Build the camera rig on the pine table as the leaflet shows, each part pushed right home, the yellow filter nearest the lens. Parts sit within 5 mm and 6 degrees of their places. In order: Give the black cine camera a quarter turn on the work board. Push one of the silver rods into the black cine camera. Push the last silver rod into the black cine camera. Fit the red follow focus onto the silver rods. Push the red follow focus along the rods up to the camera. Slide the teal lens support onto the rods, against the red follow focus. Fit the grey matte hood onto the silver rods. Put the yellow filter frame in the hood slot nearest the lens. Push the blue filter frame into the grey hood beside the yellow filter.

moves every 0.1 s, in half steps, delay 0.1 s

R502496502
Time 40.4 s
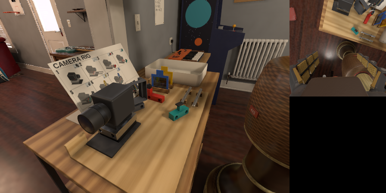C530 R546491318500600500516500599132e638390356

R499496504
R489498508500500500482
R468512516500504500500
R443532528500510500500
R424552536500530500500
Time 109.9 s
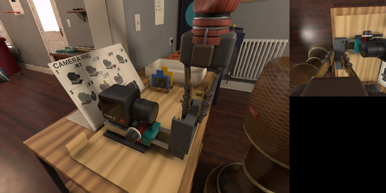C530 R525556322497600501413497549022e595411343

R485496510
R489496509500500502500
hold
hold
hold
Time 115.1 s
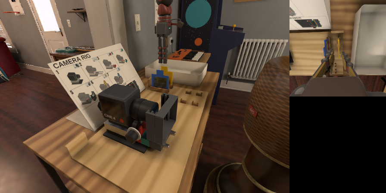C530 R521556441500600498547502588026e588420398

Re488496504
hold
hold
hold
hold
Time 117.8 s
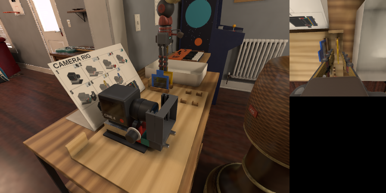C530 R522567442499600499548501588026e585424400

hold
hold
hold
hold
hold
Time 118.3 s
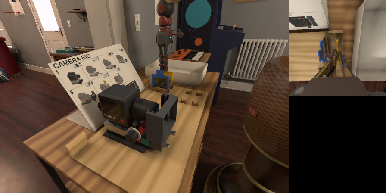C530 R522566441499600499548501588006e585424400

hold
hold
hold
hold
R502484498
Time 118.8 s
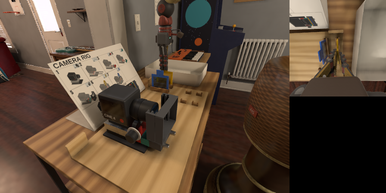C530 R522567441499600499548501588005e585424400

R502468498
R501434496
R503404492
R507382477
R509378459500504500500
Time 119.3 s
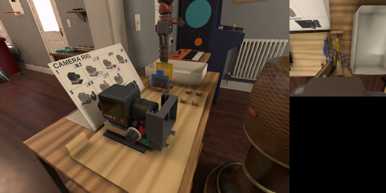C530 R522551440499600500548501588005e590418397

R504392437500518500500
R495412418500536498500
R481432400500550498500
R467444385498560500500
R457458375498564500500
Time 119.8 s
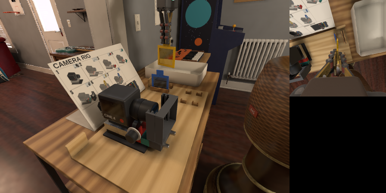C530 R520527420499600501571500570005e602405382

R455470371498566500500
R458480368498566502500
R464484366498566502500
R470486365496566503500
R474488364496566503500
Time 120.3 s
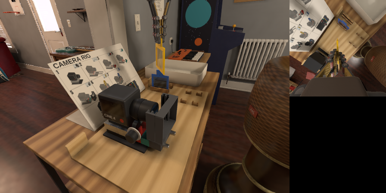C530 R510521385499600502599501516005e602402368

R480490365498564502500
R485492369498562502500
R489494382496554503500
R493496400496544503500
R495498416496530503500
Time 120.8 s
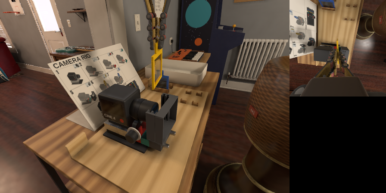C530 R506520351498600502593503463005e600402357

R496500426498518500500
R498502436
R499506448
R500506468
R502502486
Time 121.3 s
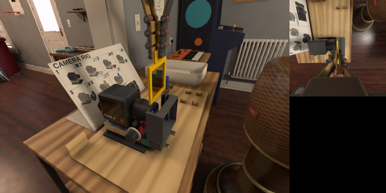C530 R505521333498600502588503452005e598404350

R504498497
hold
hold
hold
hold
hold
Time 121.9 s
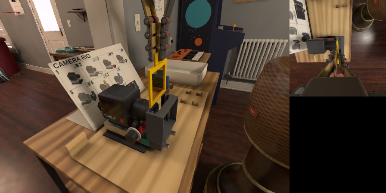C530 R505522332498600501588502452005e597404349

R503496504
R503496508
hold
R504496503
hold
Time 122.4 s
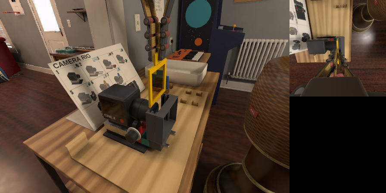C530 R505522333498600501588502452005e598404350

hold
hold
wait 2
R502500502
R502506502498502502500
R502514502
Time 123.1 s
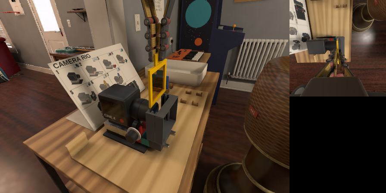C530 R505522333498600501588503452005e597404350

R503516504
R503514504
R500510502
hold
hold
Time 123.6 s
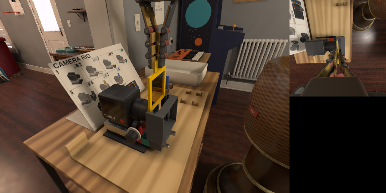C530 R504526333497600501587503452005e596405349

hold
R502510502
R502524502
R502546502
R502564502
R503572504
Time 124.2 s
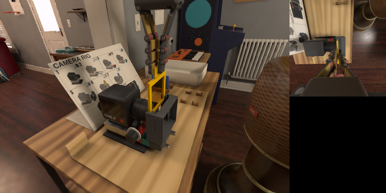C530 R504531333497600501587503452005e593407349

R503570504
R503556504
R504540501
R504524501
R504512501
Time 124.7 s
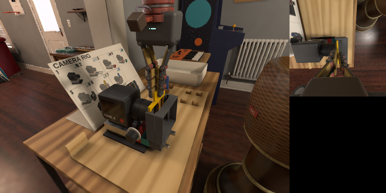C530 R504548333498600501587503451005e586413348

R502502502498500500500
R502500502498500500512
hold
hold
hold
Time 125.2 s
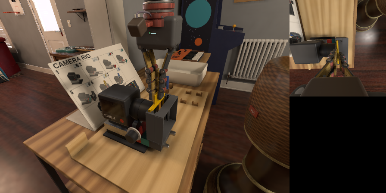C530 R504549333498600501587502452005e585414348

hold
hold
hold
hold
hold
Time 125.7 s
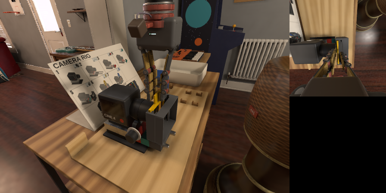C530 R504549333497600500587502451018e586413348

R502486502
R503474504
R503454510
R505446522500500500508
R509458553500498500500
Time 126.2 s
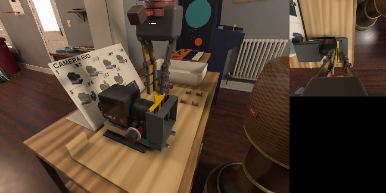C530 R504543334497600500587503452018e588411349

R511480587500494500500
R514498607500476498500
R515506611502454498500
R520514618502436500500
R523516628502422500500
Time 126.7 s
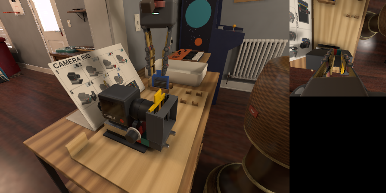C530 R507541363498600499598502481026e592409361

R526516634502416500500
R524518636504414499500
R522520636504414499500
R517518633504416499500
R517518627502420500500
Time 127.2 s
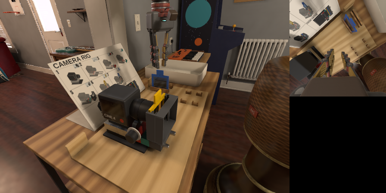C530 R511546395498600499587502550026e591411373

R515518615502426500500
R512516593502444500500
R509514569504462499500
R507516556504478499500
R506516548502490500500
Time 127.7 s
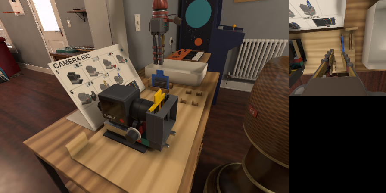C530 R513551421499600499550501587026e588416386

R506514531
R504508516
R500502502
R502498498
hold
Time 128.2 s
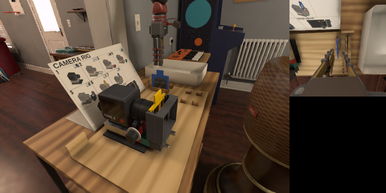C530 R514554428499600499548501588026e586419391

hold
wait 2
R499498496
Re488498504
R501496496
hold
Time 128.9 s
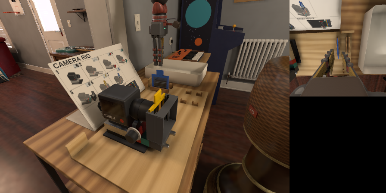C530 R514554427499600499548501588026e586418391

hold
hold
hold
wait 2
R502508500
R504520499
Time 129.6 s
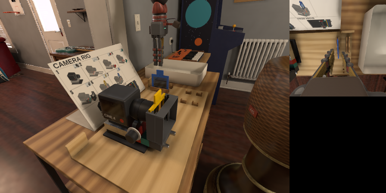C530 R514554427499600499548501588026e586418391

R504536497500498502500
R502544498
R504536497
R502518500
hold
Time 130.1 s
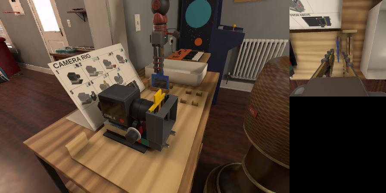C530 R514564427499600499547501588026e582423393

R504498497
R504496497500500500474
hold
hold
hold
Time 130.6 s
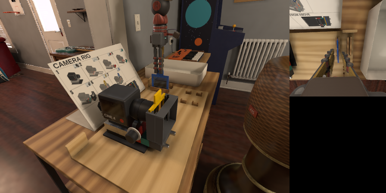C530 R514565427499600499547501588022e582423393

hold
hold
hold
hold
hold
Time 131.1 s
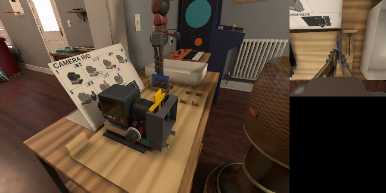C530 R514565427499600499547501588005e582423393

hold
hold
hold
R502486498
R502470498
R501440492
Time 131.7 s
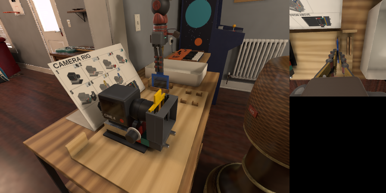C530 R514562427499600499547501588005e583421392

R502416484502502500500
R503412459502510500500
R505420431500520500500
R508430406498538500500
R508434390498552500500
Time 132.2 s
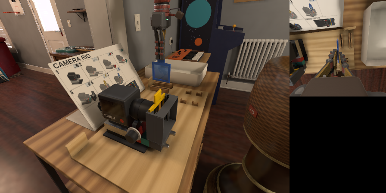C530 R515542413498600500561501580005e594410381

R513438381498560500500
R518438379498562500500
R526438378498562500500
R530440379498562500500
R528442379496562501500
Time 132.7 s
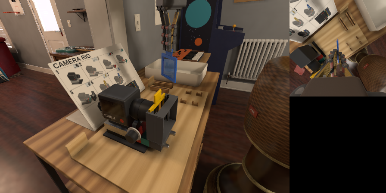C530 R520527384498600502592501540005e606401368

R520446378496562501500
R502458377496562501500
R480470376496562501500
R457484385496560501500
R444494396498556500500
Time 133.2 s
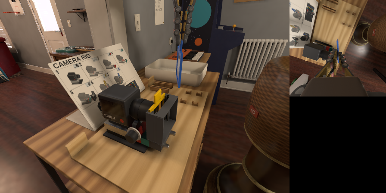C530 R521517351498600502599503483005e615397357

R447502418496544503500
R456506441496532503500
R468508460496520503500
R476508469
R483508480500502502500
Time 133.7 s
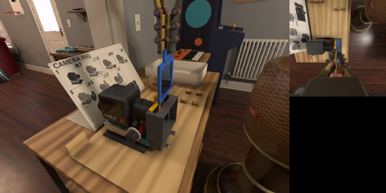C530 R509519332498600501589503454005e602402350

R493506491
R500502498
hold
hold
hold
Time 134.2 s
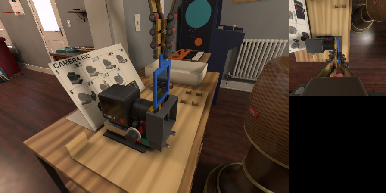C530 R507520331497600502589503454005e600403349

hold
hold
R503496504
hold
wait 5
R503500504498502500500
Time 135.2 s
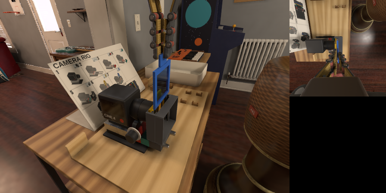C530 R507520331497600502589503454005e600403349

R503506506498504500500
R505512507500504502500
R503516506
R503514504
R502510502
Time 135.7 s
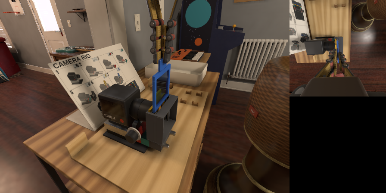C530 R507524332497600502587504452005e600403349

hold
hold
hold
R502508502
R502524502
R502546502
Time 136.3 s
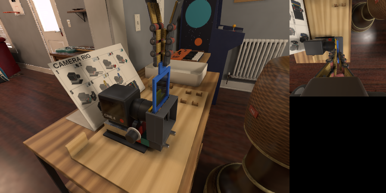C530 R507525332497600502587504452005e598404349

R503564504
R503566504
R503558504
R503538504
R504520501500500500512
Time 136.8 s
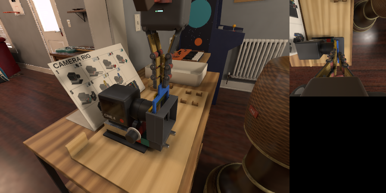C530 R507541332497600502587503452005e591409348

R504506501
hold
hold
hold
hold
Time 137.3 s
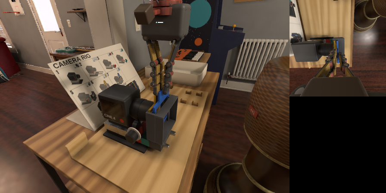C530 R507544332497600502587503452011e590410347

R502494502
R502488502
R500482502
R495478507
R489478509
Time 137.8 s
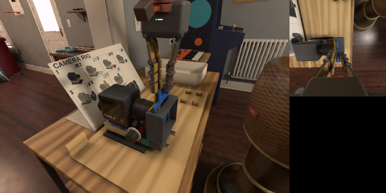C530 R507542332497600502587503452018e591410348

R487492510
R491506509
R497516506
R500516502
R502514502
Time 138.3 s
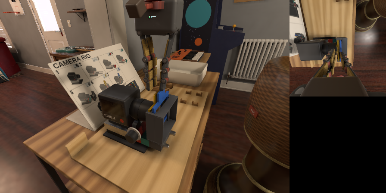C530 R504542334497600502587503452018e588411348

R502508502
hold
hold
R502498502
R502490502
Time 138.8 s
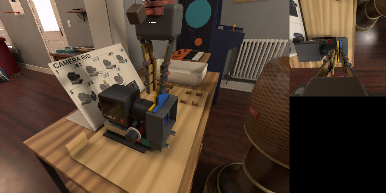C530 R504544334497600501587503452018e588412348

R504474501
R508458503500500502540
R525446505498500500540
R541444507498500498540
R556448509498500498540
